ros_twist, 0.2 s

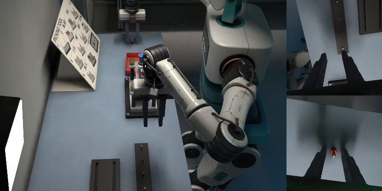R 467 -430 25, 0 0 -100, -99 -14 0, 38. L 320 320 179, 0 0 -100, 99 14 0, 38. Base. Camera 301 1118 981, 5 -76 -65, -100 -8 2

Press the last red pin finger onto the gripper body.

right_twist: {linear: {x: 0.001, y: 0.000, z: -0.021}, angular: {x: 0.00, y: 0.00, z: 0.00}}
right_gripper: {position: 0.038}
left_twist: {linear: {x: 0.000, y: 0.000, z: 0.000}, angular: {x: 0.00, y: 0.00, z: 0.00}}
left_gripper: {position: 0.038}
cmd_vel: {linear: {x: 0.000, y: 0.000}, angular: {z: 0.00}}
